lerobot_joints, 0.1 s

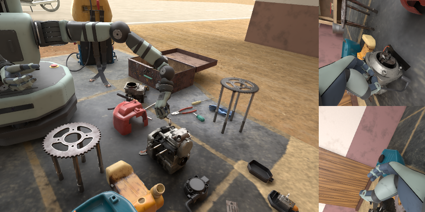R joints 60 8 90 121 -79 62 -64, 473 111 422, 48 83 29, 86 -37 -37, 34, tips 13 16 105, 19 63 105, 6 62 105, -9 34 55. L joints 109 54 -17 51 -52 -35 -97, 497 566 152, 37 27 -89, -38 92 12, 0, tips 15 -31 91, 15 -47 91, 5 -37 57, -8 -35 51. Torso joints 17. Camera 1103 145 646, -73 46 -51, 50 86 6
{"right_j1.pos": 60.2, "right_j2.pos": 7.5, "right_j3.pos": 90.0, "right_j4.pos": 121.4, "right_j5.pos": -78.5, "right_j6.pos": 62.2, "right_j7.pos": -63.6, "right_grip.pos": 42, "right_thumb_x.pos": 12.5, "right_thumb_y.pos": 16.2, "right_thumb_z.pos": 104.7, "right_index_x.pos": 19.4, "right_index_y.pos": 62.7, "right_index_z.pos": 105.2, "right_middle_x.pos": 5.6, "right_middle_y.pos": 62.4, "right_middle_z.pos": 105.2, "right_ring_x.pos": -8.5, "right_ring_y.pos": 33.9, "right_ring_z.pos": 55.2, "left_j1.pos": 109.4, "left_j2.pos": 54.1, "left_j3.pos": -17.2, "left_j4.pos": 51.1, "left_j5.pos": -51.9, "left_j6.pos": -35.5, "left_j7.pos": -96.7, "left_grip.pos": 0, "left_thumb_x.pos": 14.9, "left_thumb_y.pos": -30.6, "left_thumb_z.pos": 90.5, "left_index_x.pos": 15.4, "left_index_y.pos": -47.2, "left_index_z.pos": 91.4, "left_middle_x.pos": 5.4, "left_middle_y.pos": -37.1, "left_middle_z.pos": 57.1, "left_ring_x.pos": -8.2, "left_ring_y.pos": -34.7, "left_ring_z.pos": 50.8, "t1.pos": 16.7}

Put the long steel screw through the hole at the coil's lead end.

{"right_j1.pos": 60.2, "right_j2.pos": 7.5, "right_j3.pos": 89.9, "right_j4.pos": 121.4, "right_j5.pos": -78.6, "right_j6.pos": 62.1, "right_j7.pos": -63.6, "right_grip.pos": 42, "right_thumb_x.pos": 12.2, "right_thumb_y.pos": 15.6, "right_thumb_z.pos": 104.7, "right_index_x.pos": 19.4, "right_index_y.pos": 62.5, "right_index_z.pos": 105.1, "right_middle_x.pos": 5.6, "right_middle_y.pos": 62.3, "right_middle_z.pos": 105.2, "right_ring_x.pos": -8.5, "right_ring_y.pos": 33.9, "right_ring_z.pos": 54.6, "left_j1.pos": 99.6, "left_j2.pos": 57.3, "left_j3.pos": -2.9, "left_j4.pos": 39.6, "left_j5.pos": -53.3, "left_j6.pos": -46.8, "left_j7.pos": -98.1, "left_grip.pos": 0, "left_thumb_x.pos": 15.2, "left_thumb_y.pos": -32.5, "left_thumb_z.pos": 89.9, "left_index_x.pos": 15.4, "left_index_y.pos": -45.2, "left_index_z.pos": 90.4, "left_middle_x.pos": 5.4, "left_middle_y.pos": -37.2, "left_middle_z.pos": 56.5, "left_ring_x.pos": -8.2, "left_ring_y.pos": -34.7, "left_ring_z.pos": 50.9, "t1.pos": 16.8}
